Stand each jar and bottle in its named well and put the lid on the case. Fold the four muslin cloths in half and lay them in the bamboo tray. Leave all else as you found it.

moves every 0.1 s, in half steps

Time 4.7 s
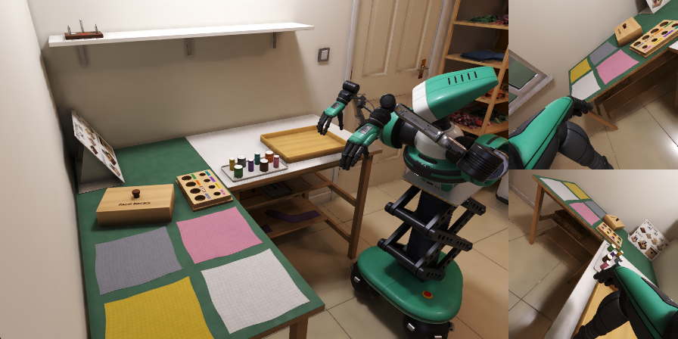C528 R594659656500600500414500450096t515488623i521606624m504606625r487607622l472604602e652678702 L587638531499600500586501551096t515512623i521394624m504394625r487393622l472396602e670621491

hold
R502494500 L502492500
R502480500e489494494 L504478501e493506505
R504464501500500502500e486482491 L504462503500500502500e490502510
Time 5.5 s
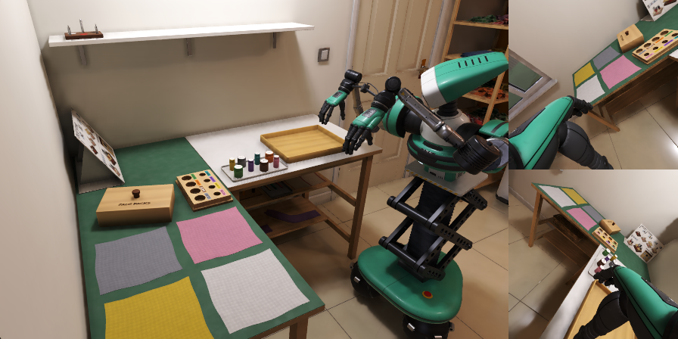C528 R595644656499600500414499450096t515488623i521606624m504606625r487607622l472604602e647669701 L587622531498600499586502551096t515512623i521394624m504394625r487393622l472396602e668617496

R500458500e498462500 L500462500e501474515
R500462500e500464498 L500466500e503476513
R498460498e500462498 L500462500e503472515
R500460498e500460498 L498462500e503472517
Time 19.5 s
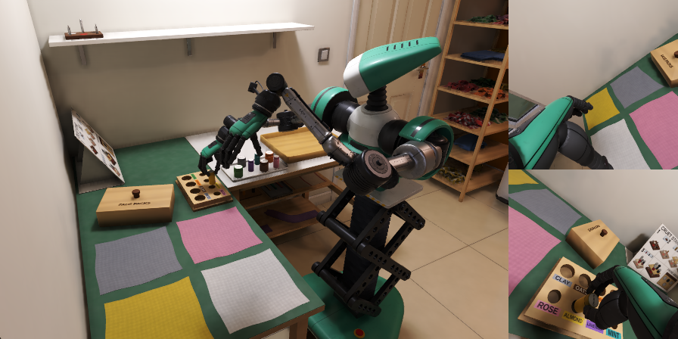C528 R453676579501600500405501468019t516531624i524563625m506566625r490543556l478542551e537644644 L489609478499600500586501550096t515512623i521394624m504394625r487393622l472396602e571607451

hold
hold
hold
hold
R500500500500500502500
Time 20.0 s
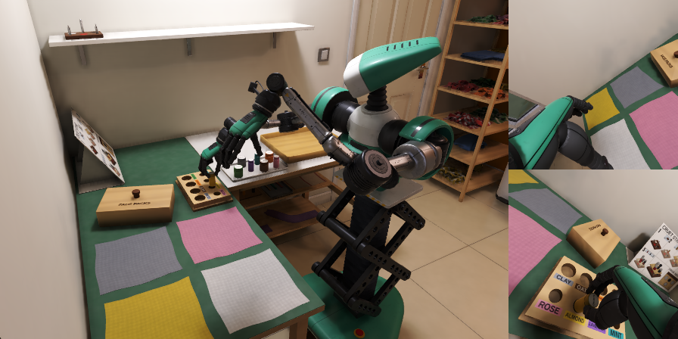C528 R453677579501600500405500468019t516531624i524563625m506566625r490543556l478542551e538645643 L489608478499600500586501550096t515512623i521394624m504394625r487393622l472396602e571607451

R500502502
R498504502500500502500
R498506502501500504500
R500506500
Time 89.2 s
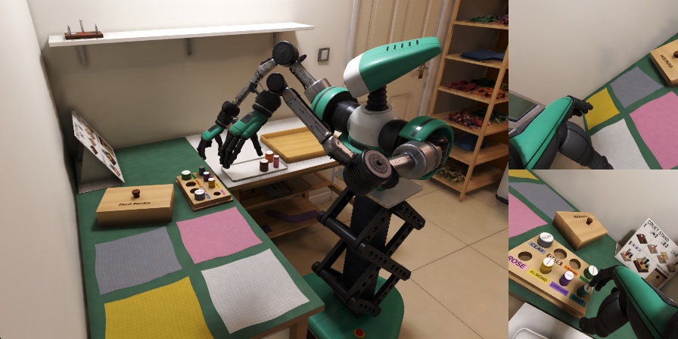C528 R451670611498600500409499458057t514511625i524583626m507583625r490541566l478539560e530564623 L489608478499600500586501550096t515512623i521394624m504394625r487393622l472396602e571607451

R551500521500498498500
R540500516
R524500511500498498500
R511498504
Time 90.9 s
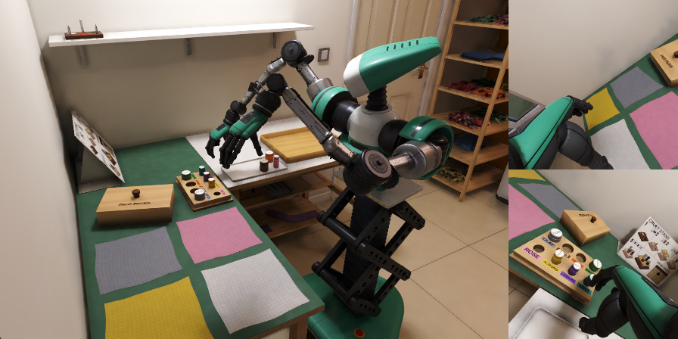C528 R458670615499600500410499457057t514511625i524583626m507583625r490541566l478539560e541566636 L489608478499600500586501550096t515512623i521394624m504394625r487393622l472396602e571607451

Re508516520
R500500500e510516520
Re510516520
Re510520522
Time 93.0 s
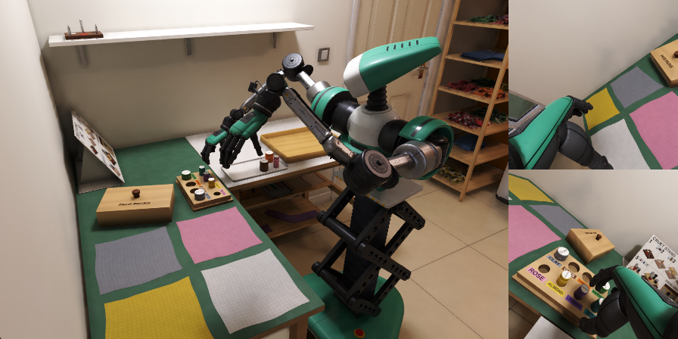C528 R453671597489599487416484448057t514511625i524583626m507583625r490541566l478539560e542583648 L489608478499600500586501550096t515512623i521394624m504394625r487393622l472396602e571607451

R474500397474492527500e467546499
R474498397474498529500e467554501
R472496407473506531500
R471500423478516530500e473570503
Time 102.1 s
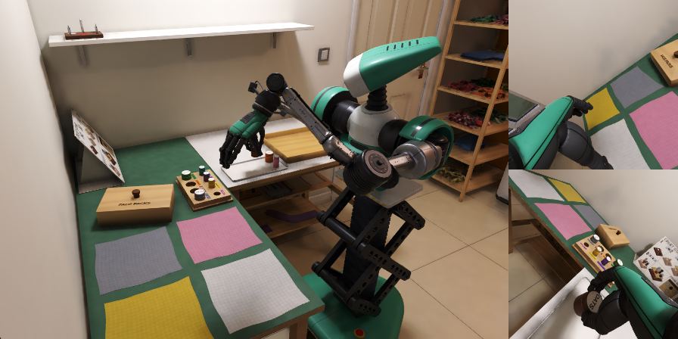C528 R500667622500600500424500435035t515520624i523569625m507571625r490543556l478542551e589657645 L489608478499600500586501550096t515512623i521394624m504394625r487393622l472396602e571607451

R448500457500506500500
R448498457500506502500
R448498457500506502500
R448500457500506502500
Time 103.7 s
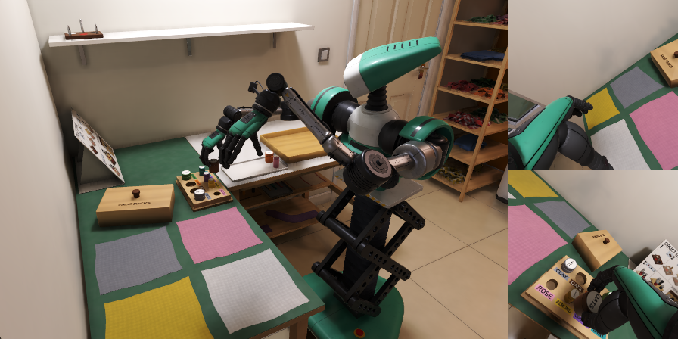C528 R454667586499600501414500450035t515520624i523569625m507571625r490543556l478542551e539631650 L489608478499600500586501550096t515512623i521394624m504394625r487393622l472396602e571607451

R451498459498506500500e438360483
R451496468500508502500e444338466
R453498468500508502500e450360447
R453506462498506502500e448404432
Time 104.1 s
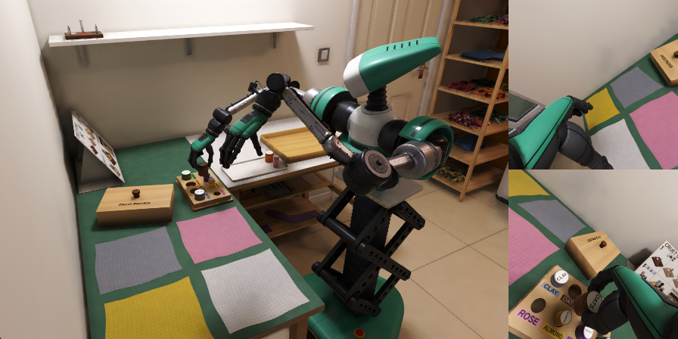C528 R443667577500600501411500455035t515520624i523569625m507571625r490543556l478542551e526600643 L489608478499600500586501550096t515512623i521394624m504394625r487393622l472396602e571607451

R453512462498506502500t502521495m499487495
R467532471
R483550482
R495552495
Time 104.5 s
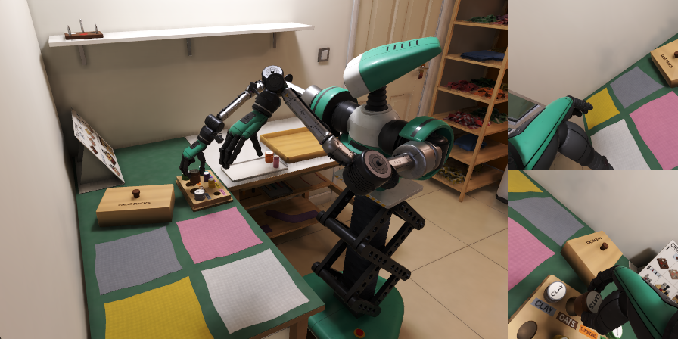C528 R436673570499600501410500457035t515520624i523569625m506571625r490543556l478542551e518592631 L489609478499600500586501550096t515512623i521394624m504394625r487393622l472396602e571607451

R500542500
R502528500
R500518500
R500508500
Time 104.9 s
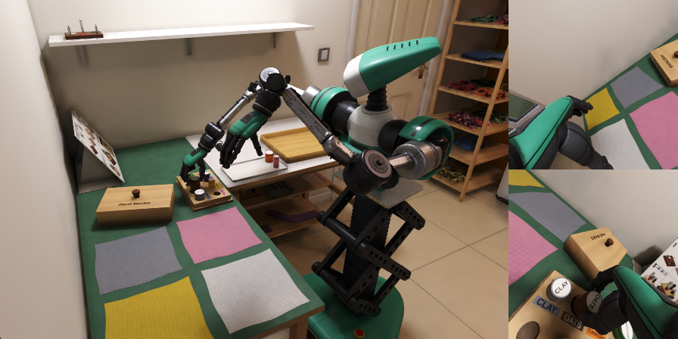C528 R435680570499600500410499457035t515520624i523569625m506571625r490543556l478542551e516594629 L489608478499600500586501550096t515512623i521394624m504394625r487393622l472396602e571607451

hold
hold
R500500500
R500502498
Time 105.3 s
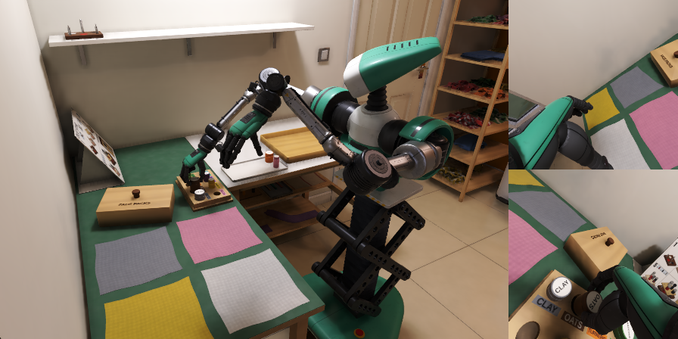C528 R435681570499600500410499457035t515520624i523569625m506571625r490543556l478542551e516594629 L489608478499600500586501550096t515512623i521394624m504394625r487393622l472396602e571607451

R499504496
R499504496
R500504498
hold
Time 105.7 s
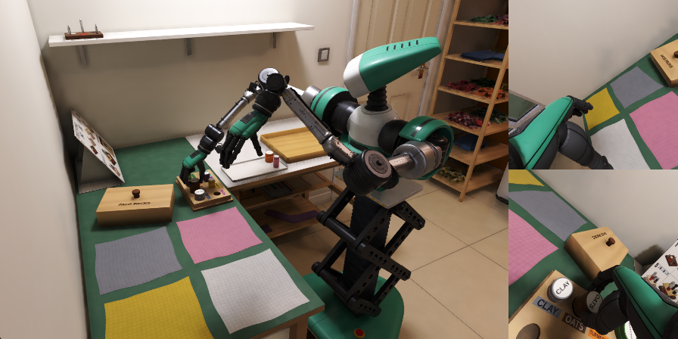C528 R435682570499600500410499457035t515520624i523569625m506571625r490543556l478542551e515594628 L489609478499600500586501550096t515512623i521394624m504394625r487393622l472396602e571607451

hold
hold
R498500502
R493500503
R495500503
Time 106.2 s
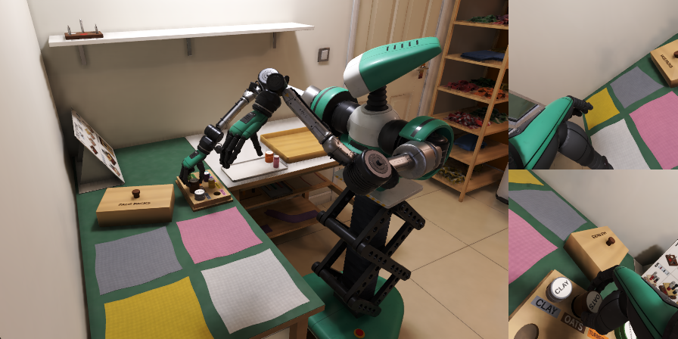C528 R435682570499600500410499457035t515520624i523569625m506571625r490543556l478542551e515594628 L489608478499600500586501550096t515512623i521394624m504394625r487393622l472396602e571607451

hold
hold
hold
R498498502t500522495i499492499
R493498503
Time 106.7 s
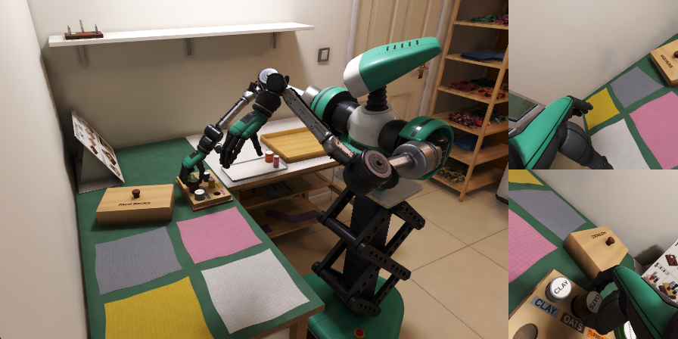C528 R434682570499600500410499457035t515520624i523569625m506571625r490543556l478542551e515594628 L489608478499600500586501550096t515512623i521394624m504394625r487393622l472396602e571607451

hold
hold
hold
R507498495
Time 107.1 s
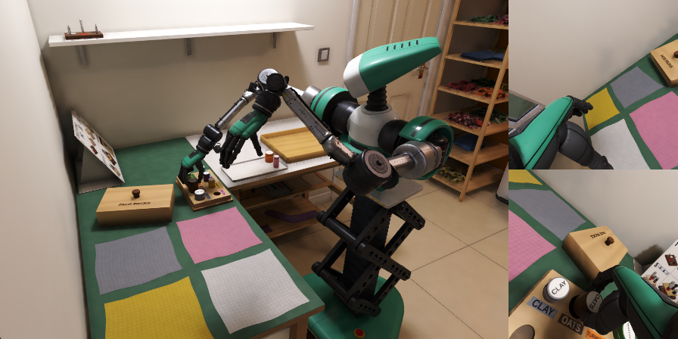C528 R433682570499600500410499457035t514520624i523569626m506571625r490543556l478542551e514594628 L489608478499600500586501550096t515512623i521394624m504394625r487393622l472396602e571607451

R514498493
R511498494
hold
hold
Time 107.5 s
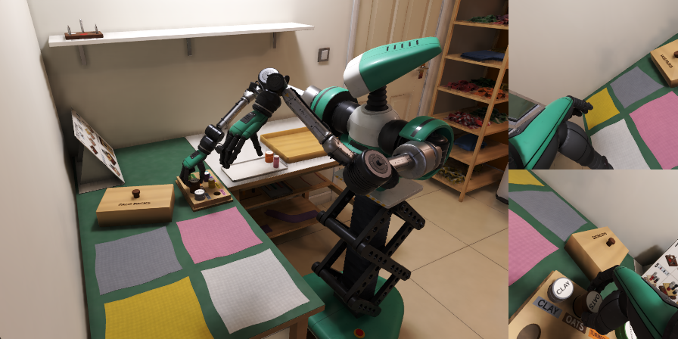C528 R435682569499600500410499457035t514520624i523569626m506571625r490543556l478542551e515594628 L489608478499600500586501550096t515512623i521394624m504394625r487393622l472396602e571607451

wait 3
R500500498
R500502498
R500502498
R500502500
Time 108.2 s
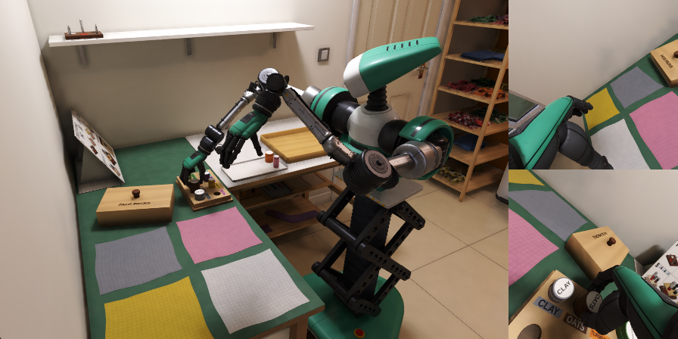C528 R435683569499600500410499457035t514520624i523569626m506571625r490543556l478542551e515594628 L489608478499600500586501550096t515512623i521394624m504394625r487393622l472396602e571607451

R502502500
R502502500
R500502500
R500502500
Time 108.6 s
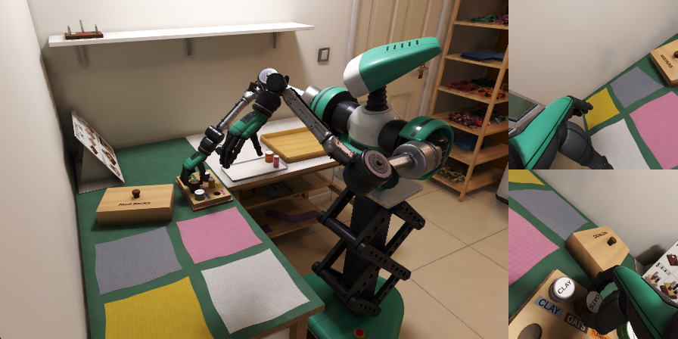C528 R435683569499600500410499457035t514520624i523569626m506571625r490543556l478542551e514594627 L489608478499600500586501550096t515512623i521394624m504394625r487393622l472396602e571607451

hold
hold
hold
R500502500
R500506500
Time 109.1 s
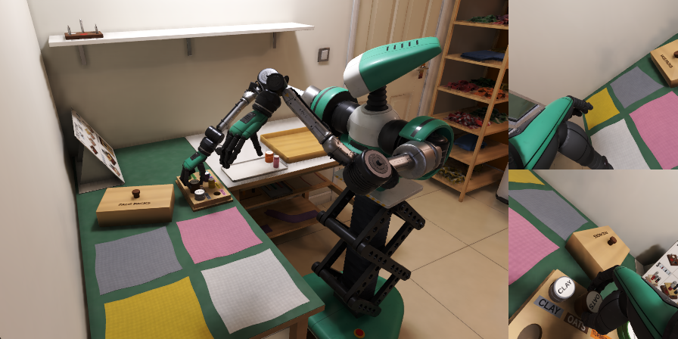C528 R435684569499600500410499457035t514520624i523569626m506571625r490543556l478542551e514594627 L489608478499600500586501550096t515512623i521394624m504394625r487393622l472396602e571607451

R500510500
R500510500
R500508502
R500508502
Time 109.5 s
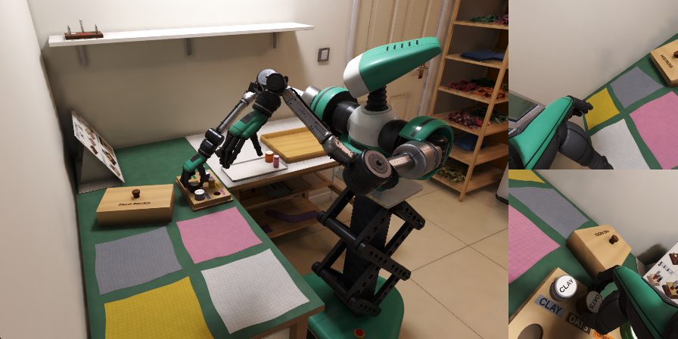C528 R435686569499600500410499457035t514520624i523569626m506571625r490543556l478542551e514595626 L489608478499600500586501550096t515512623i521394624m504394625r487393622l472396602e571607451

R500508500
R500508500
R500504500
hold
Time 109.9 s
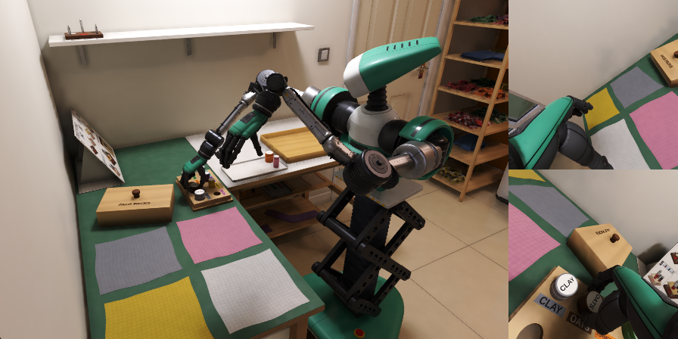C528 R435688569499600500410499457035t514520624i523569626m506571625r490543556l478542551e513595626 L489608478499600500586501550096t515512623i521394624m504394625r487393622l472396602e571607451

hold
Rt501511498i500496499m500494498
Rt501500500i500499500m500499500
Rt500499500i500501500m500501500
Rt500499500i500502500m500501500
Rt500499500i500503500m500502500
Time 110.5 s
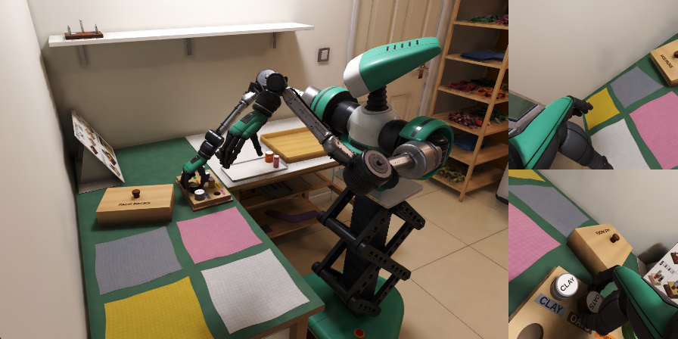C528 R435688569499600500410499457039t514518624i524571626m506573625r490543556l478542551e513595626 L489608478499600500586501550096t515512623i521394624m504394625r487393622l472396602e571607451

Rt500498500i500503500m500503500
Rt500492500i500509500m500508500r500500503l500499503
Rt500494500m500506500r500499503
Rt501497500r500498507l501498506
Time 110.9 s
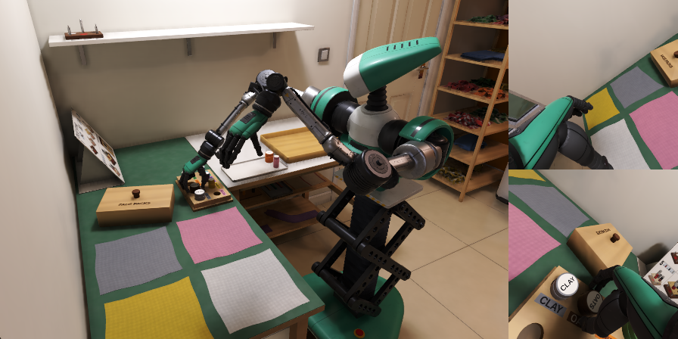C528 R435688569499600500410499457053t514512625i524580626m506580625r490542559l478541554e513595626 L489608478499600500586501550096t515512623i521394624m504394625r487393622l472396602e571607451

Rt501501500r500499504
Rl500500503
Rr500500502l500500502
hold
Rr500500502
Rr500500502l501500501
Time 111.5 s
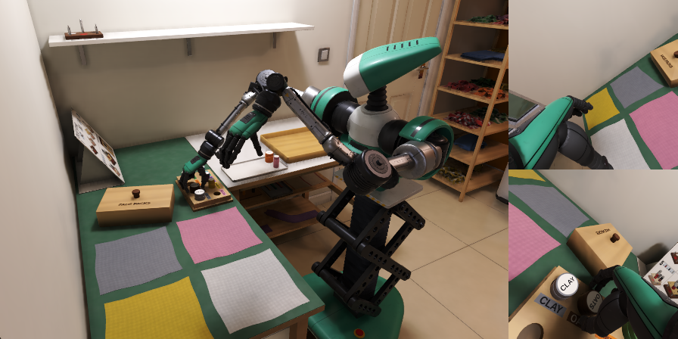C528 R435688569499600500410499457052t515513625i524581626m506580625r490541564l478539559e513595626 L489608478499600500586501550096t515512623i521394624m504394625r487393622l472396602e571607451

R502490500
R500474500l500500501
R500454500r500499501
R502434500
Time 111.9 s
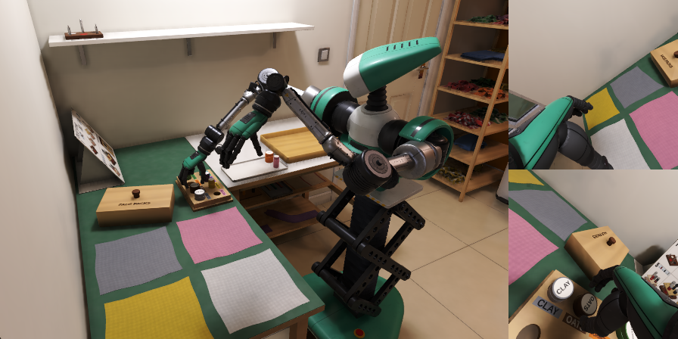C528 R435681569499600500410499457052t515513625i524581626m506580625r490540566l479539560e515594628 L489609478499600500586501550096t515512623i521394624m504394625r487393622l472396602e571607451

R516432511t500505500i500495500m500496500
R540450533500498500500i500497499m500497499l500500499
R553474539t500502500m500498500l501500500
R548490534500498498500t500503500i500498500m500498500
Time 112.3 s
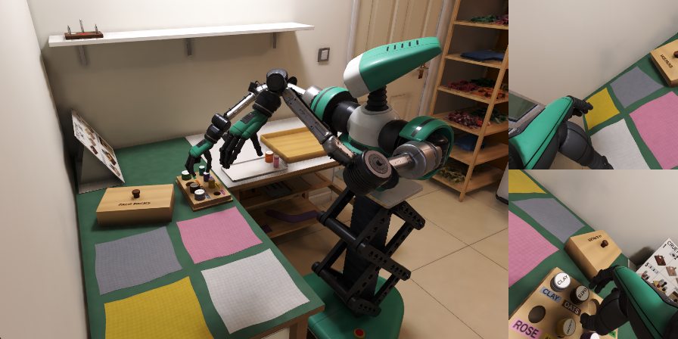C528 R443672576498600500410498456045t515517625i524577625m506577625r490540566l479539559e524597640 L489608478499600500586501550096t515512623i521394624m504394625r487393622l472396602e571607451

R539498528500498498500t500509499i500494500m500495500r500501498l500500499
R537502520500496498500t500502500i500499500m500499500r499500500l500499500e548644546
R543502521t500498500l500500501e560690528
R555502540500496500500r500500501l500500501e577672514
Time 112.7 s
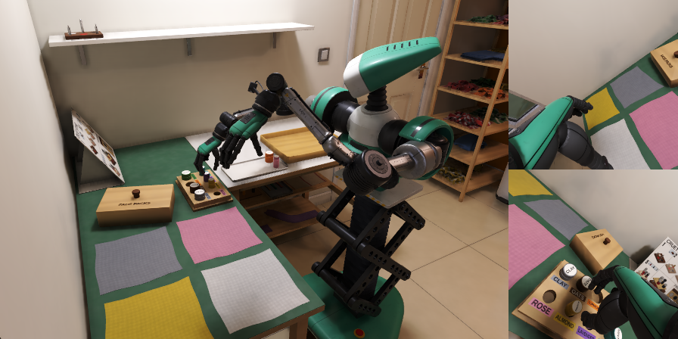C528 R451672581499600499411498454041t515519624i524576625m506575625r490540566l479539560e534625649 L489609478499600500586501550096t515512623i521394624m504394625r487393622l472396602e571607451

R568500559e590622510
R575500564502498498500
R575500562502498498500
R574500560502496498500
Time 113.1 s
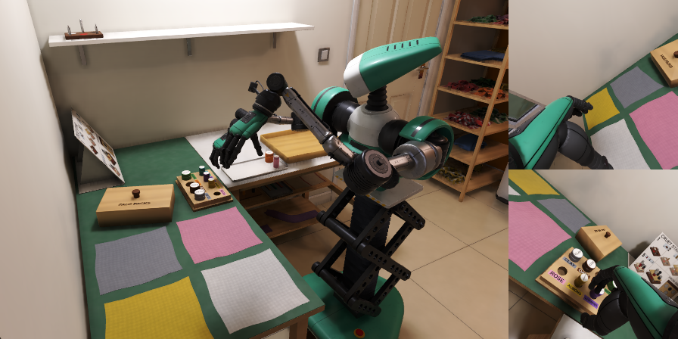C528 R467672593498600499412498452043t515518624i524576625m506576625r490540566l479539560e554646651 L489608478499600500586501550096t515512623i521394624m504394625r487393622l472396602e571607451

R572500559
R572500559503498496500
R574500560502496498500
R574500558
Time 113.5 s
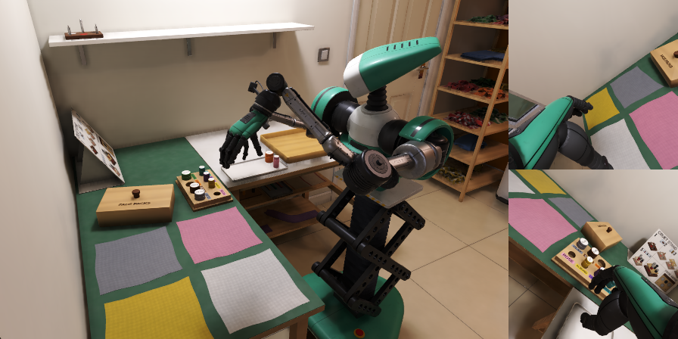C528 R480672603498600499413498450043t515518624i524576625m506576625r490540566l479539560e573654649 L489608478499600500586501550096t515512623i521394624m504394625r487393622l472396602e571607451

R574500558500498498500
R574500560501498496500
R574502560503496496500
R574502560
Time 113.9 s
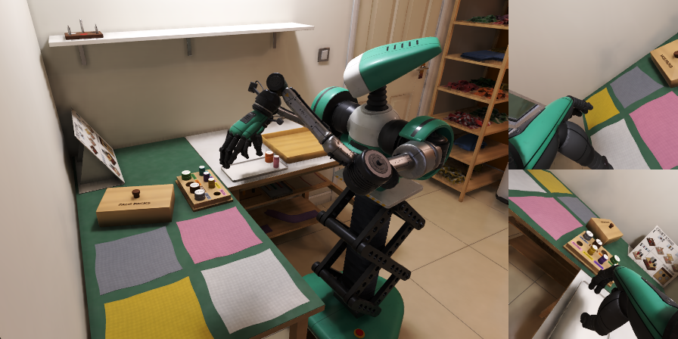C528 R495672615499600499414499448043t515518624i524576625m506576625r490540566l479539560e591657645 L489608478499600500586501550096t515512623i521394624m504394625r487393622l472396602e571607451

R574500558500496498500
R574500560
R574500560500498498500
R574500560502498498500
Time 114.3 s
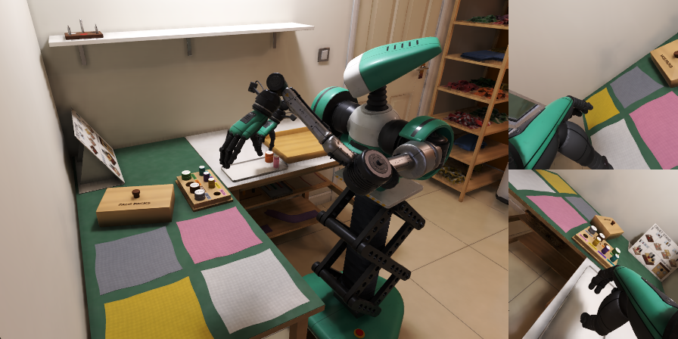C528 R513672628499600499416499446043t515518624i524576625m506576625r490540566l479539560e607657637 L489608478499600500586501550096t515512623i521394624m504394625r487393622l472396602e571607451

R572502558502496498500
R567512552
R553522541500498498500
R528532524
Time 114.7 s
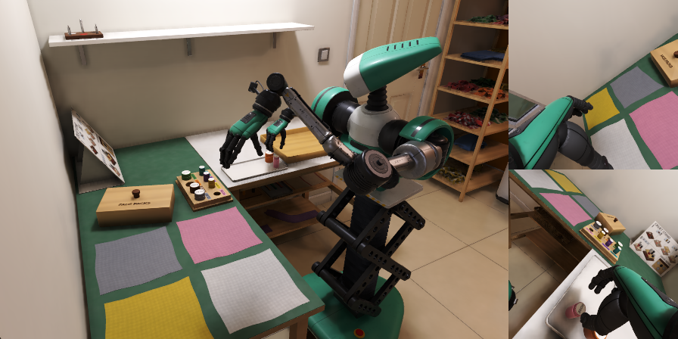C528 R525675638499600500417499445043t515518624i524576625m506576625r490540566l479539560e617656629 L489608478499600500586501550096t515512623i521394624m504394625r487393622l472396602e571607451

R509532508
R500520502
hold
hold
hold
